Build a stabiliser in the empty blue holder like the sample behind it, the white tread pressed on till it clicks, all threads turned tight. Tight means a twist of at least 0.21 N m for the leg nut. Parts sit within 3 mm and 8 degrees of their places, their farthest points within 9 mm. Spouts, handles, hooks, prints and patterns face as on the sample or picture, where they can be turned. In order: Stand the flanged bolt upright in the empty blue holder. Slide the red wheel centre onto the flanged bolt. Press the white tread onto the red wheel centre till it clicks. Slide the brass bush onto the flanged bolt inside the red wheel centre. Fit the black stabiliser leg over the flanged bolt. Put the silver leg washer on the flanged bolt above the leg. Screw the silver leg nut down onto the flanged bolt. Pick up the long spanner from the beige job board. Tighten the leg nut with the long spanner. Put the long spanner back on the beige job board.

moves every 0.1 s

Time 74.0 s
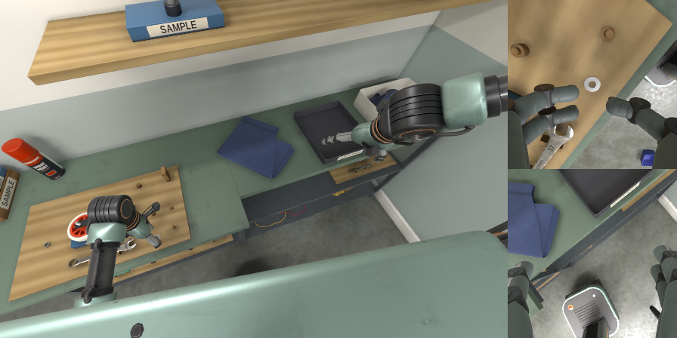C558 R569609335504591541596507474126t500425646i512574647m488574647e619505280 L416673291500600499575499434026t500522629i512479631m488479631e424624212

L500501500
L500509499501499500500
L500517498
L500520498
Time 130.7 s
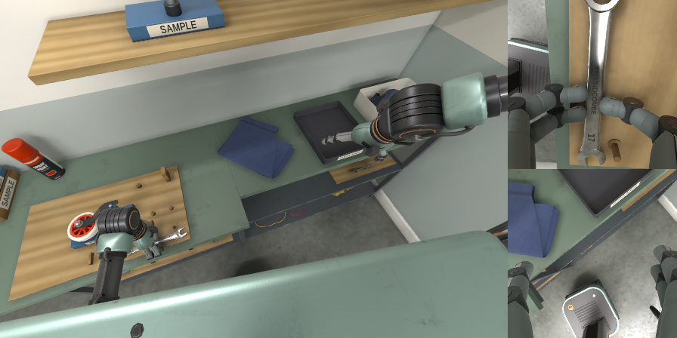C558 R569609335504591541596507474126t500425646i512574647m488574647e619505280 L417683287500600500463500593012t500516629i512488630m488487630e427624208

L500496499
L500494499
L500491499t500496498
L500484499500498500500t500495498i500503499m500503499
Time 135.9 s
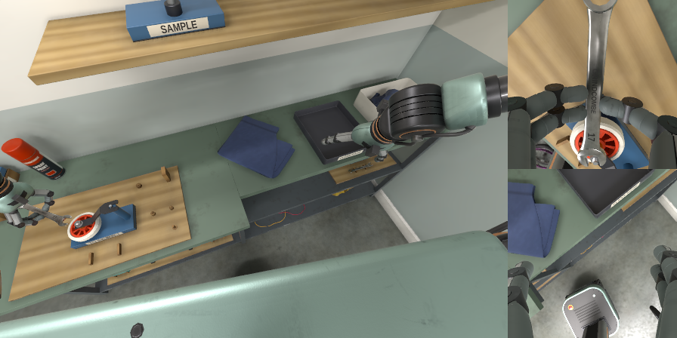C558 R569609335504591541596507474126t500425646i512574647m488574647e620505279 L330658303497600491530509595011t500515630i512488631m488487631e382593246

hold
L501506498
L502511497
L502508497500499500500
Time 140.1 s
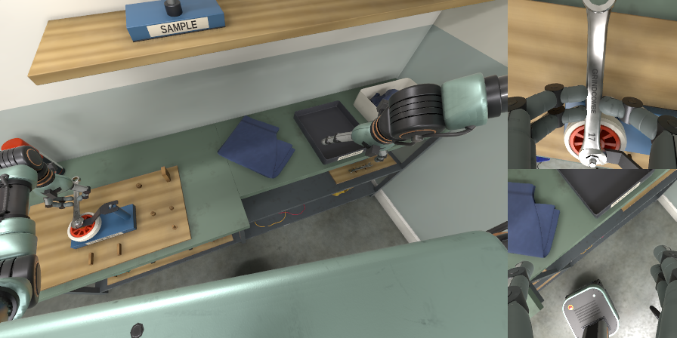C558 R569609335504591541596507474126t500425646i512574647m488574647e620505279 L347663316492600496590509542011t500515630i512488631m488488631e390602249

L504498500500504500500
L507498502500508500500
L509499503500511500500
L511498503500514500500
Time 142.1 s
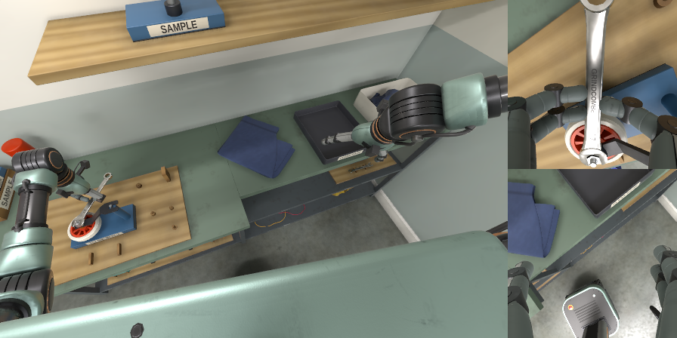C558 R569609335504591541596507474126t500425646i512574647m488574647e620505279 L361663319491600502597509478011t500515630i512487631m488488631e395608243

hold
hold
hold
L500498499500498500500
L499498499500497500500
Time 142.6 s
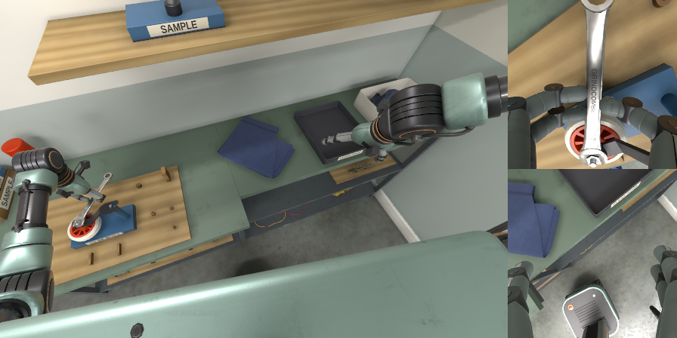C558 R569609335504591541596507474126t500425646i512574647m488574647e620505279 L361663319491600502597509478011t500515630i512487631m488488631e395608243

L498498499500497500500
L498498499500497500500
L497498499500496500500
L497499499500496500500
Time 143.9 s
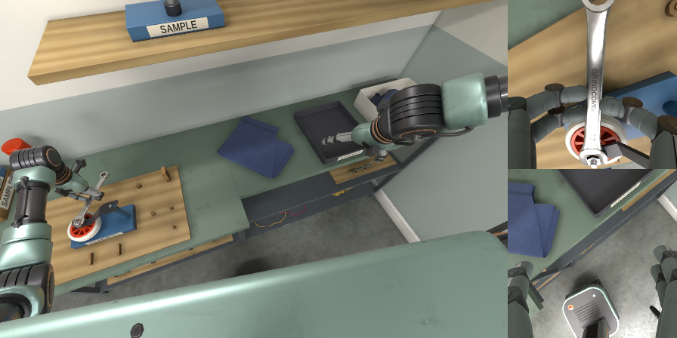C558 R569609335504591541596507474126t500425646i512574647m488574647e619505279 L359663320492600501599508487011t500515630i512488631m488488631e394607246

hold
L500499499
L500499500
L499498505
L498496511501499500500
L495492514501496500500
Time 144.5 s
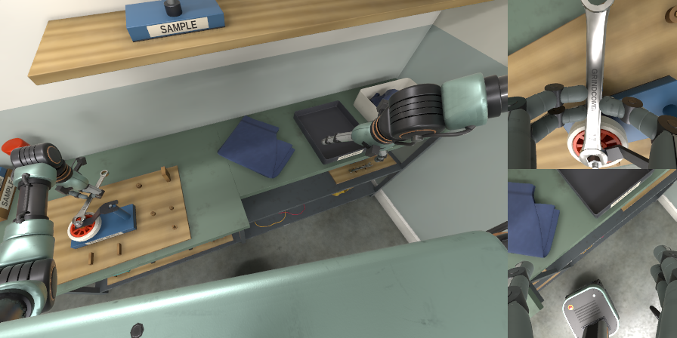C558 R569609335504591541596507474126t500425646i512574647m488574647e619505279 L358663322492600501599508488011t500515630i512488631m488488631e395606249

L491487514500492500500
L482483507500483500500
L473483498500474500500
L466485489500467500500
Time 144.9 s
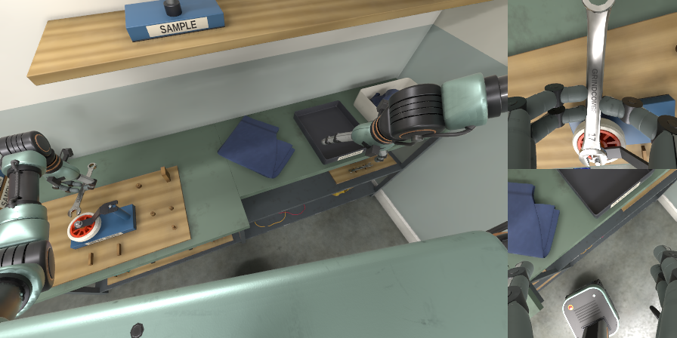C558 R569609335504591541596507474126t500425646i512574647m488574647e619505279 L351657325492600499599508512011t500515630i512488631m488488631e393600255

L466489484500466500500
L465493480500465500500
L469498478500466500500
L476505479500470500500
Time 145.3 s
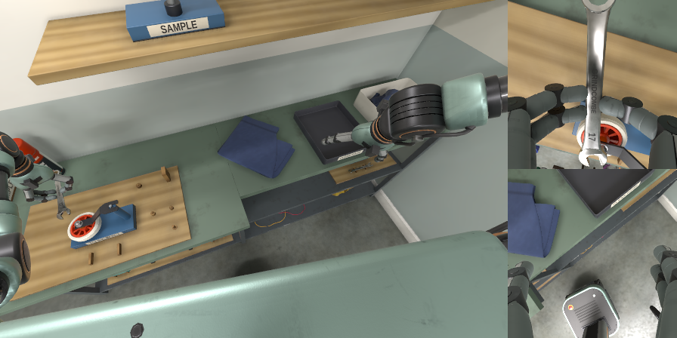C558 R569609335504591541596507474126t500425646i512574647m488574647e620505279 L338654319494600495584508554011t500515630i512488631m488488631e387593256

L485512481500475500500
L496515486500484500500
L505514491500493500500
L506508496
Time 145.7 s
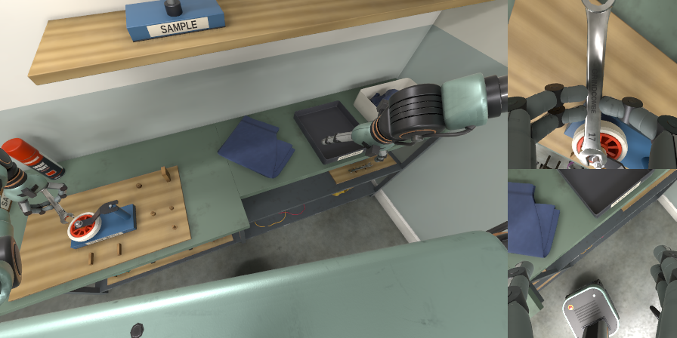C558 R569609335504591541596507474126t500425646i512574647m488574647e620505279 L333661312496600493562508578011t500515630i512488631m488488631e386593254

hold
hold
hold
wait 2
L502497499
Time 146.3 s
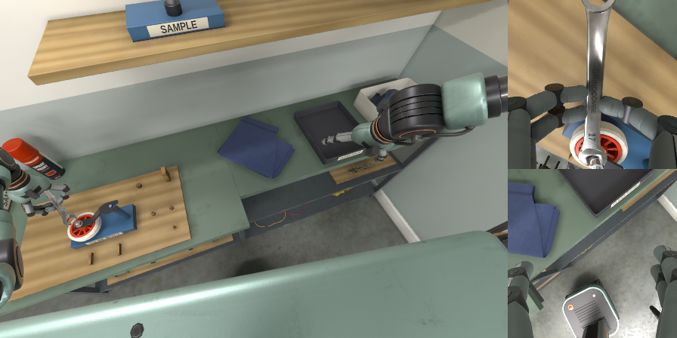C558 R569609335504591541596507474126t500425646i512574647m488574647e620505279 L334662312496600493562508578011t500515630i512488631m488488631e386594254

hold
hold
hold
L503501497500500501500
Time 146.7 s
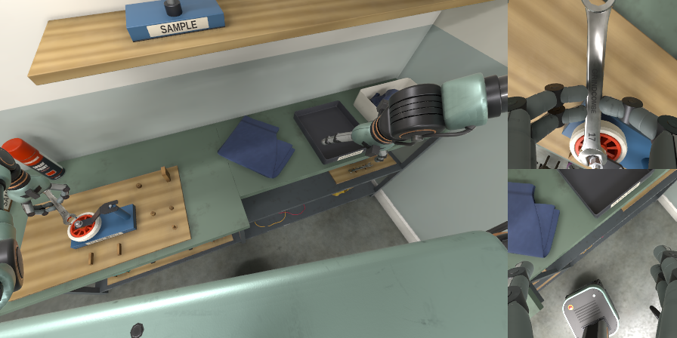C558 R569609335504591541596507474126t500425646i512574647m488574647e620505279 L334661312496600493562508578011t500515630i512488631m488488631e386594254

L505502496
L506502495
L506499496
L507499497
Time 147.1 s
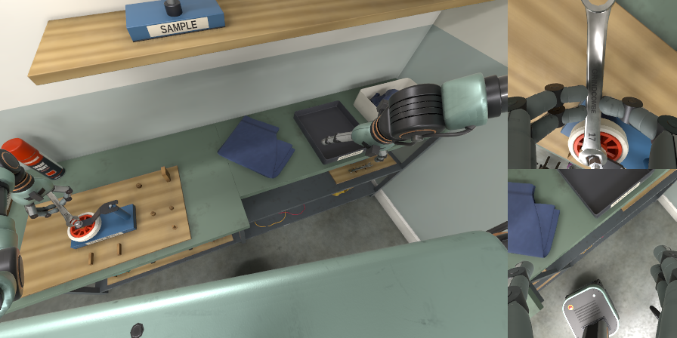C558 R569609335504591541596507474126t500425646i512574647m488574647e620505279 L336662311495600493562509578011t500515630i512488631m488488631e386596251

L508498497
L509498496
L508498496
L505499497
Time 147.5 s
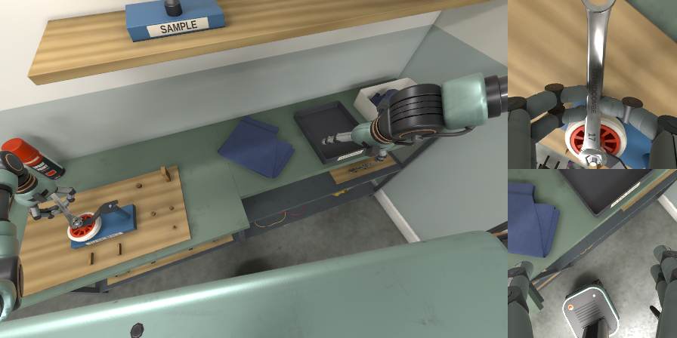C558 R569609335504591541596507474126t500425646i512574647m488574647e620505279 L339662310495600493562509578011t500515630i512488631m488488631e386598247

L502499498
hold
hold
L503498502500505500500i500505496m500503498
L506498506500510500500
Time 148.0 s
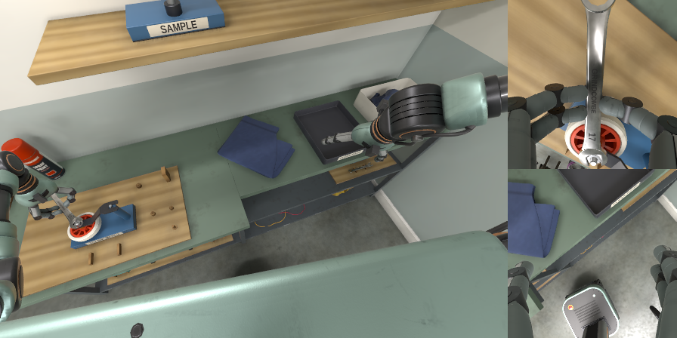C558 R569609335504591541596507474126t500425646i512574647m488574647e620505279 L340663310495600493564509576011t500515630i512488631m488488631e387599247

L507498506500512500500
L507498505501510500500
L506498504501507500500
hold
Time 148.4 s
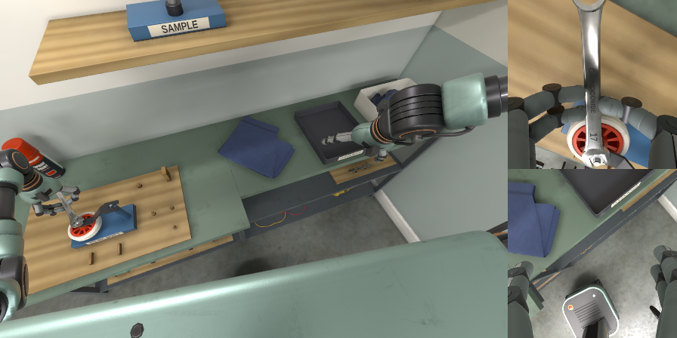C558 R569609335504591541596507474126t500425646i512574647m488574647e620505279 L341663312493600494574509567012t500515630i512486631m488487631e388599248

hold
hold
L504498500500498500500
L503498498500497500500
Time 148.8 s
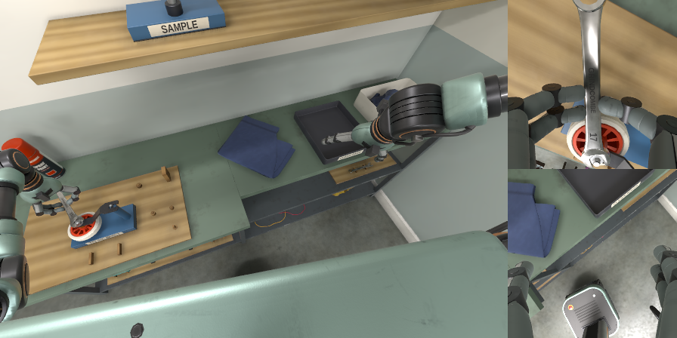C558 R569609335504591541596507474126t500425646i512574647m488574647e620505279 L341663312493600494574509567011t500515630i512486631m488487631e388599248

L502498497500496500500
L502497497500496500500
L501498496500496499500
L501498496501497499500
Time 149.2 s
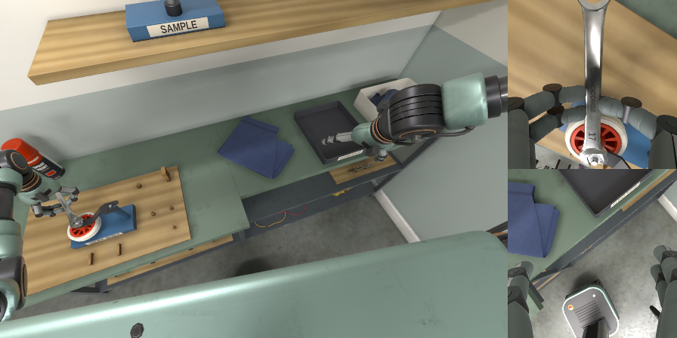C558 R569609335504591541596507474126t500425646i512574647m488574647e620505279 L341663311494600494570508571011t500515630i512486631m488487631e387599247

L500498496501496500500
L500498495500496500500
L500499495500496500500
L500499496500496500500
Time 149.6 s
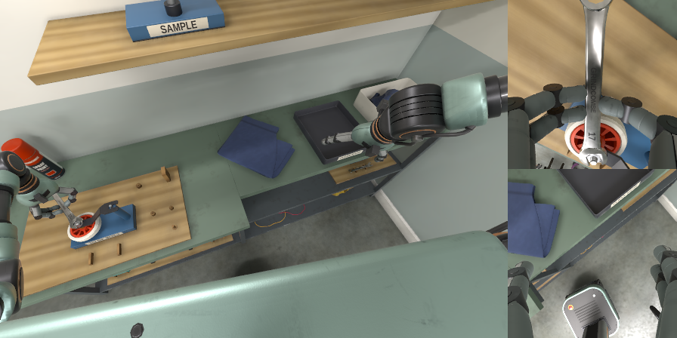C558 R569609335504591541596507474126t500425646i512574647m488574647e620505279 L340663310494600494565508575011t500515630i512487630m488487631e387599246

L499499496500496500500
L499498496500497500500
hold
L500498498
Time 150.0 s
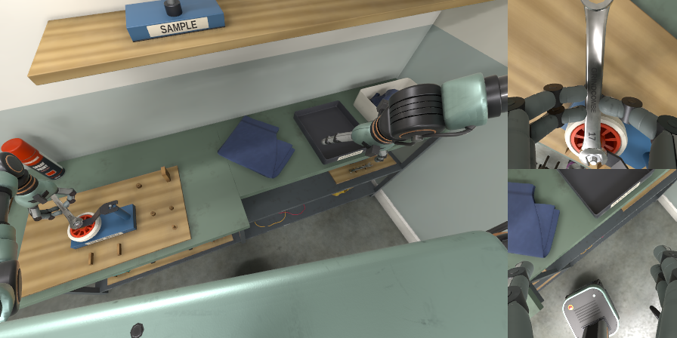C558 R569609335504591541596507474126t500425646i512574647m488574647e620505279 L340663309495600494563508578011t500515630i512487630m488487631e386599246

hold
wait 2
L498498500
L497498500
L498498500
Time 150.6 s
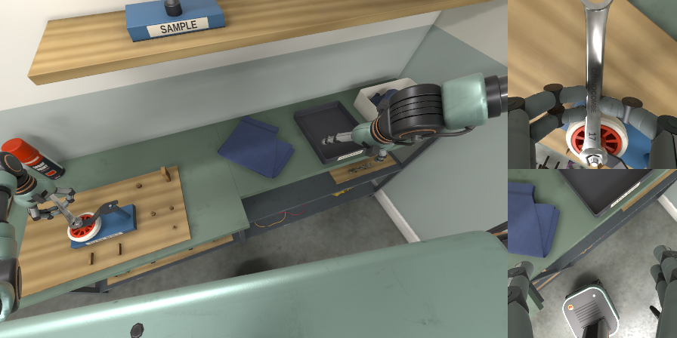C558 R569609335504591541596507474126t500425646i512574647m488574647e620505279 L339663309495600494562508578011t500515630i512487630m488488631e386598246

Lt500494496i500505498
hold
hold
L495498501
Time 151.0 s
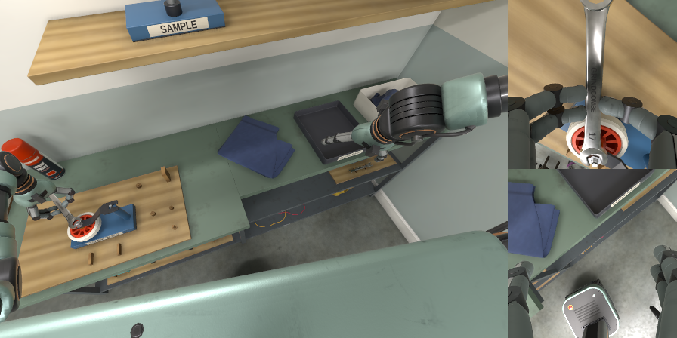C558 R569609335504591541596507474126t500425646i512574647m488574647e620505279 L339662309495600494562508578011t500515630i512487631m488487631e386598247

L489496503
L489488504500505500500
L493480503500511501500
L497476501500520501500
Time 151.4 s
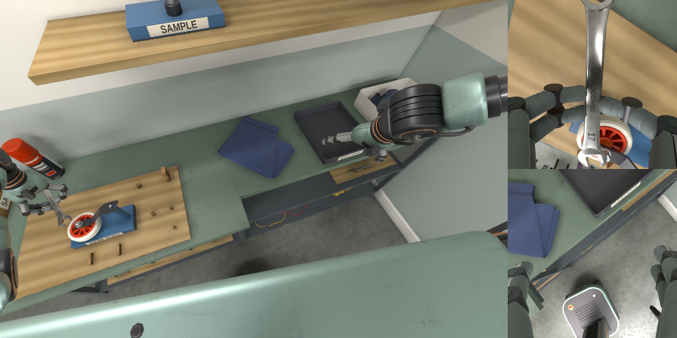C558 R569609335504591541596507474126t500425646i512574647m488574647e620505279 L334657311494600494571509570011t500515630i512487631m488487631e385595250

L501476500500529500500
L505478499500534500500
L507480499500536500500
L508482498500535500500
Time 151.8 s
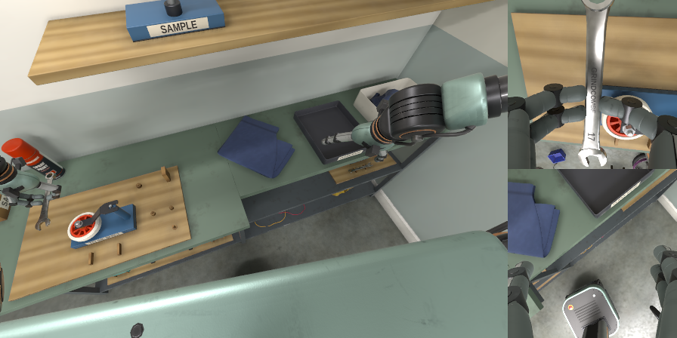C558 R569609335504591541596507474126t500425646i512574647m488574647e620505279 L336649312491600498596509527011t500515630i512487631m488487631e382595245

L510483497500536500500
L513486496500535500500
L514488496500536500500
L515489495500536499500
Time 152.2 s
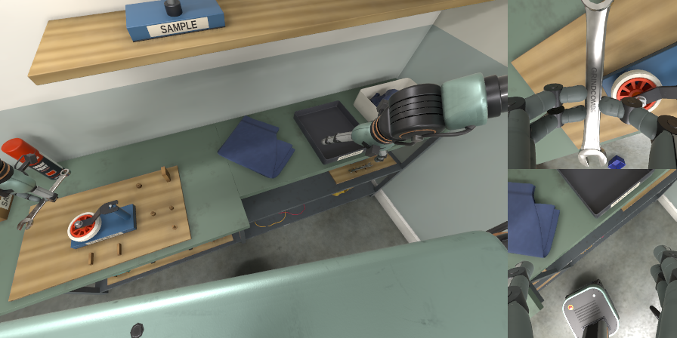C558 R569609335504591541596507474126t500425646i512574647m488574647e620505279 L341643311491600503596509474011t500515630i512487631m488487631e380594238

L516490493500536499500
L517493492500536500500
L517494492500536500500
L516495491500535500500
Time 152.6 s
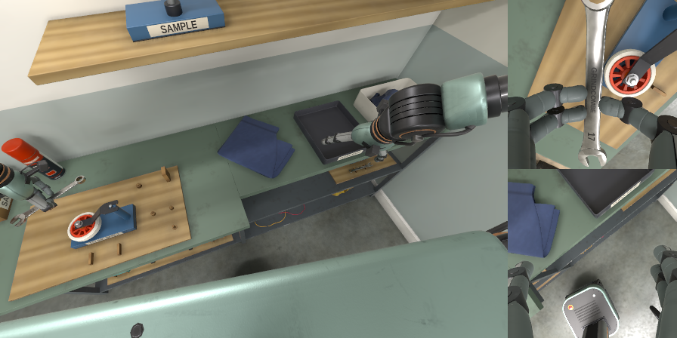C558 R569609335504591541596507474126t500425646i512574647m488574647e620505279 L347641308494600506574509433011t500515630i512487631m488487631e377592230

L516496491500536500500
L516498490499537499500
L515499490499535499500
L515499489500536500500
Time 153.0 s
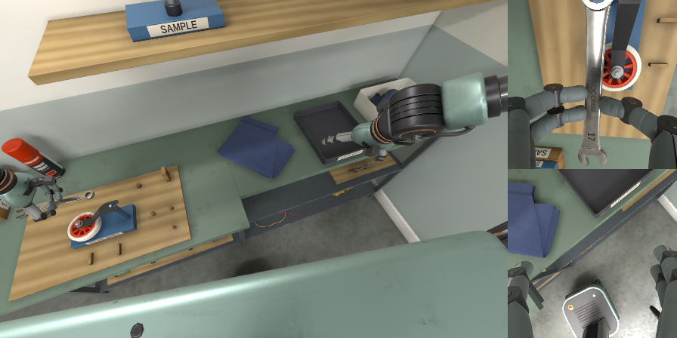C558 R569609335504591541596507474126t500425646i512574647m488574647e620505279 L354640305498600508530508405011t500515630i512487631m488487631e374588223

L515500488500536500500
L515501488500535500500
L515501488500536500500
L514502487500537500500
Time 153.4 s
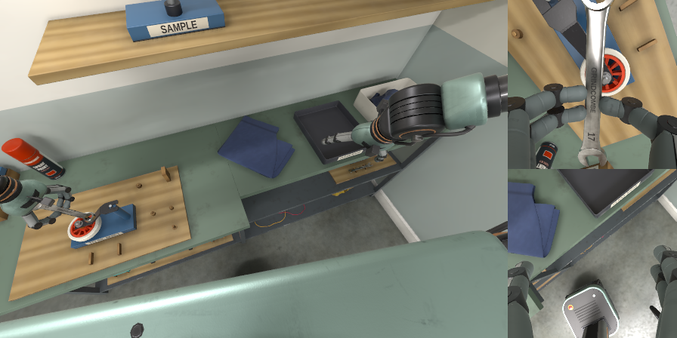C558 R569609335504591541596507474126t500425646i512574647m488574647e619505280 L361642300502600508470508405011t500515630i512487631m488487631e371582217

L513503487500536500500
L512503487500536500500
L512503486499536500500
L512504486499535500500
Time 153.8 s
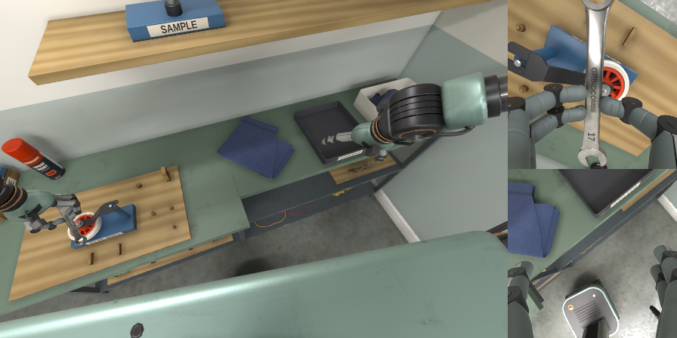C558 R569609335504591541596507474126t500425646i512574647m488574647e619505280 L366643295505600505430507429011t500515630i512487631m488487631e369577213

L512505486500536500500
L511505486500536500500
L511506486500536500500
L510506486500536500500
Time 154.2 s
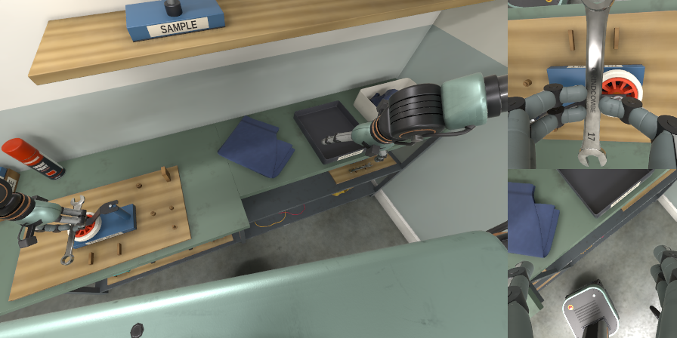C558 R569609335504591541596507474126t500425646i512574647m488574647e619505280 L371646290507600501404507474011t500515630i512487631m488487631e368572211

L509507486500536500500
L508508485499536500500
L508508486500536500500
L508510486500537500500
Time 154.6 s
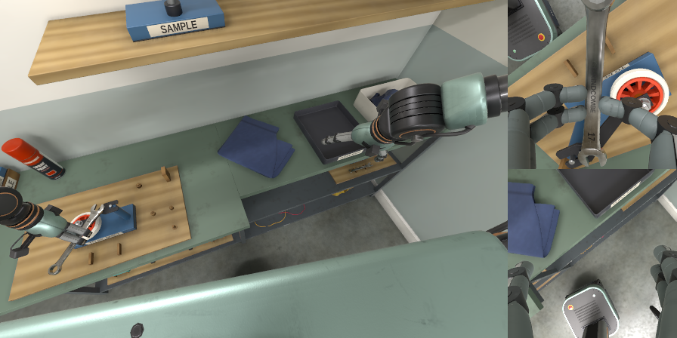C558 R569609335504591541596507474126t500425646i512574647m488574647e619505280 L374651283507600497406507533011t500515630i512487631m488487631e368570209

L507510487500536501500
L507511487500536500500
L506512487500537500500
L505515488500537500500
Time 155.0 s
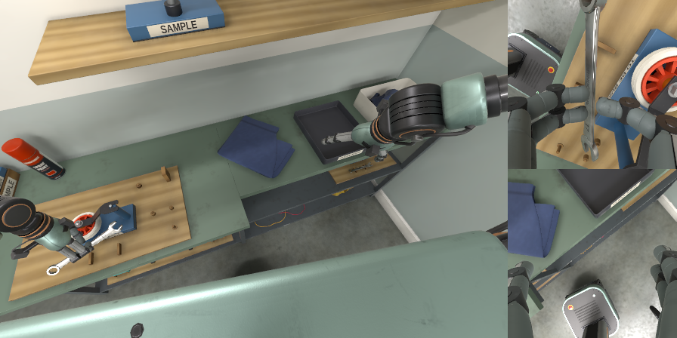C558 R569609335504591541596507474126t500425646i512574647m488574647e619505280 L377656278504600494436507577004t500511627i512490629m488489630e369573206

L504519488500535501500t500497499i500504499m500504498
L503528490500528501500m500503499
L502534493500519500500t500499503i500503502m500503502
L502536496500511500500t500498503i500503502m500503502
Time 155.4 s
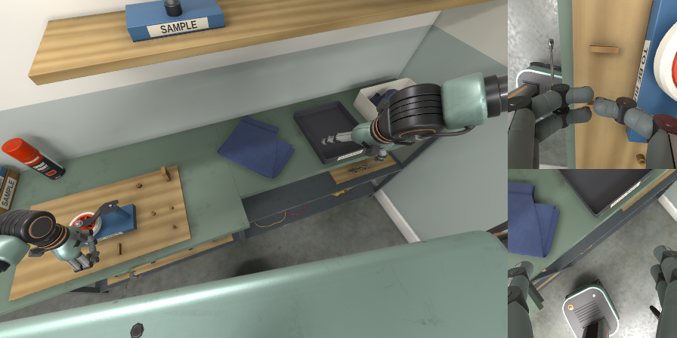C558 R569609335504591541596507474126t500425646i512574647m488574647e619505280 L378669275501600493468507595000t500509628i512493630m488493630e377587203

L501531498t500497502i500503501m500503501
L501517499t500501500i500501500m500501500
Lt500498498i500502499m500502499
L500500499t500496497i500503498m500503498
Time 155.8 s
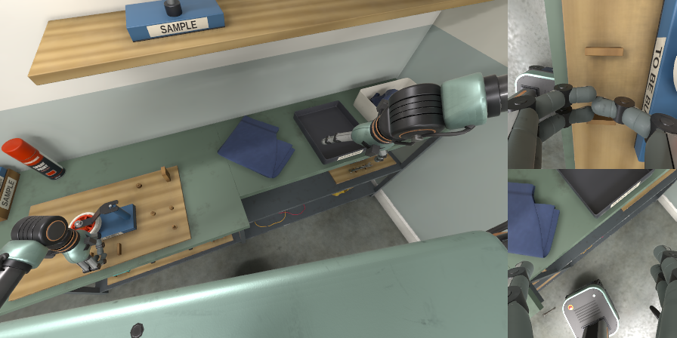C558 R569609335504591541596507474126t500425646i512574647m488574647e619505280 L378676275501600493470507595000t500507629i512496630m488495630e384597202

Lt500495497i500504498m500504498
L500499499t500496498
Lt500499500i500501500m500501500
Lt500500501m500500501
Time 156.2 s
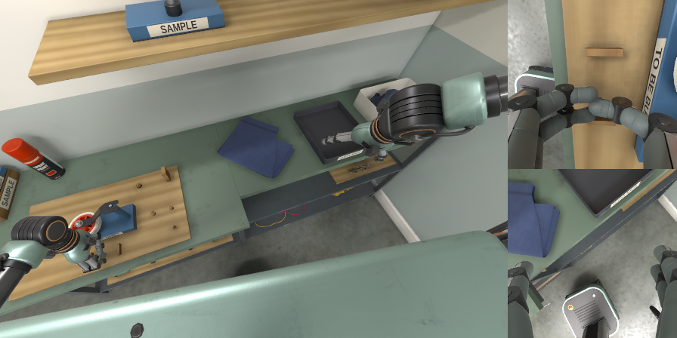C558 R569609335504591541596507474126t500425646i512574647m488574647e619505280 L378676275501600493470507595000t500506628i512497630m488496630e384597202

hold
L501493499t500502500i500498500m500498500
L501484499t500508501i500491501m500492500
L501480499500495500500t500514502i500485500m500485500
L502482498500487500500t500514501i500485501m500485501
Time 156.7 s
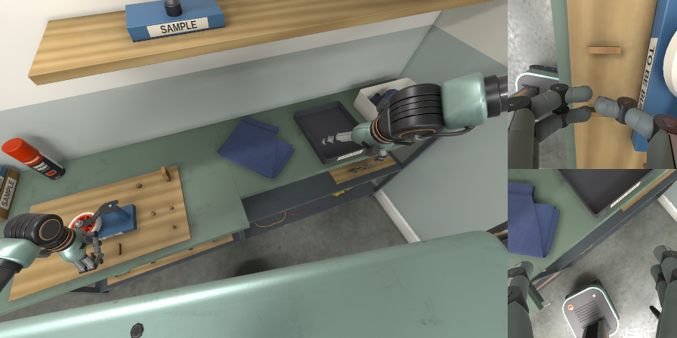C558 R569609335504591541596507474126t500425646i512574647m488574647e619505280 L378671275501600493467507594007t500513630i512489630m488489630e380592202

L504487497501478500500i500490500m500490500
L505491497501470500500m500495500
L505494497501465500500
L506495497501464500500i500499500
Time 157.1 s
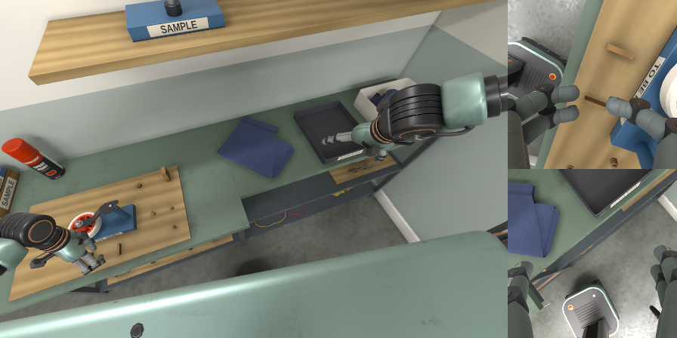C558 R569609335504591541596507474126t500425646i512574647m488574647e619505280 L380667274503600495432506573026t500522630i512480631m488479631e375584201

L507496496501465500500
L507496497501464500500
L506496497500464500500
L507496496500464500500
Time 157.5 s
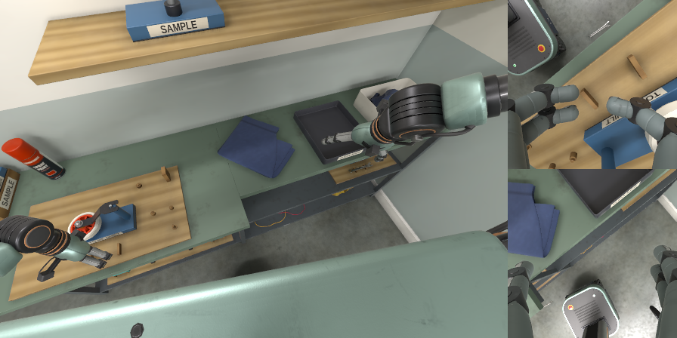C558 R569609335504591541596507474126t500425646i512574647m488574647e619505280 L383666273504600498405505530027t500523630i512479631m488479631e372577201

L507497496500464501500
L507497497501464501500
L507497497501464500500
L508497496500463500500
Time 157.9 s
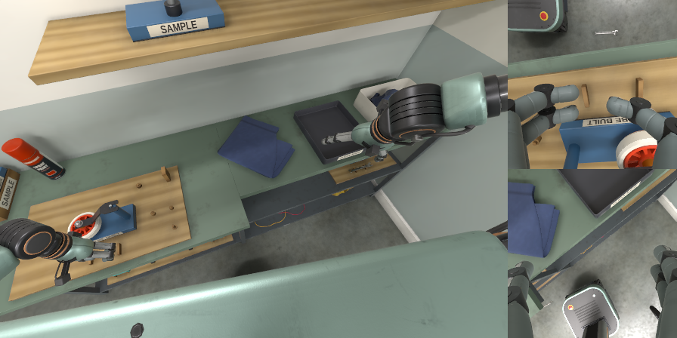C558 R569609335504591541596507474126t500425646i512574647m488574647e619505280 L385665272503600500401503484027t500523630i512479631m488479631e369571202

L508498496500463500500
L507498496500464501500
L507498497499464501500
L507499497499464500500
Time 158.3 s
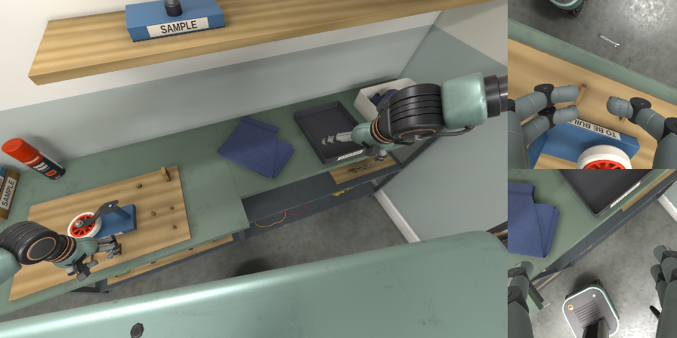C558 R569609335504591541596507474126t500425646i512574647m488574647e619505280 L389664271502600501428502431027t500523630i512479631m488479631e369570202

L508499496500464500500
L507499496500464501500
L508499497499463500500
L507499497499464500500
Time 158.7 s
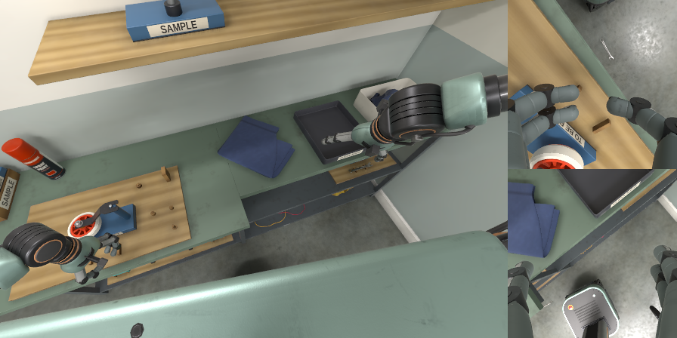C558 R569609335504591541596507474126t500425646i512574647m488574647e619505280 L392664270500600501474501404027t500523630i512479631m488479631e371573200

L507500497499466500500
L506501497499468500500
L506503497500475500500
L505505497500482500500
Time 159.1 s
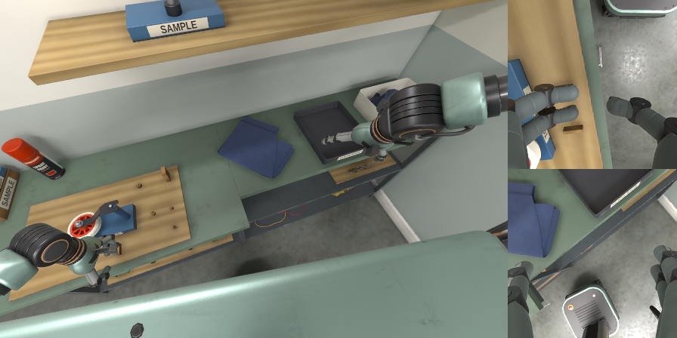C558 R569609335504591541596507474126t500425646i512574647m488574647e619505280 L394665269500600500515500401027t500523630i512479631m488479631e374579197

L503504498500489500500
hold
hold
hold
hold
